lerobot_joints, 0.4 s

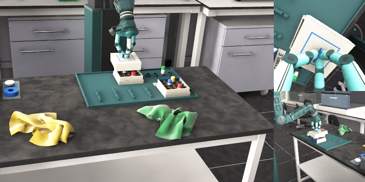R joints 31 -3 119 11 -78 164, 376 -156 968, 0 0 -100, -97 25 0, 1, tips 0 -11 153, 7 4 150, -6 4 152. Torso joints 824. Base. Camera 1728 -956 1584, -75 48 -45, 51 86 7
{"j1.pos": 31.2, "j2.pos": -3.2, "j3.pos": 119.3, "j4.pos": 11.0, "j5.pos": -77.6, "j6.pos": 164.3, "grip.pos": 0, "thumb_x.pos": 0.0, "thumb_y.pos": -11.4, "thumb_z.pos": 152.6, "index_x.pos": 6.5, "index_y.pos": 3.8, "index_z.pos": 150.4, "middle_x.pos": -6.1, "middle_y.pos": 3.5, "middle_z.pos": 151.6, "t1.pos": 823.8, "forward.pos": 0.0, "left.pos": 0.0, "turn_left.pos": 0.0}

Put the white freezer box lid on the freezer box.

{"j1.pos": 29.5, "j2.pos": -4.2, "j3.pos": 119.4, "j4.pos": 10.1, "j5.pos": -76.5, "j6.pos": 165.9, "grip.pos": 1, "thumb_x.pos": 0.0, "thumb_y.pos": 5.9, "thumb_z.pos": 142.9, "index_x.pos": -6.5, "index_y.pos": -6.2, "index_z.pos": 141.3, "middle_x.pos": 8.9, "middle_y.pos": -9.5, "middle_z.pos": 140.6, "t1.pos": 823.8, "forward.pos": -0.2, "left.pos": 0.0, "turn_left.pos": 0.0}
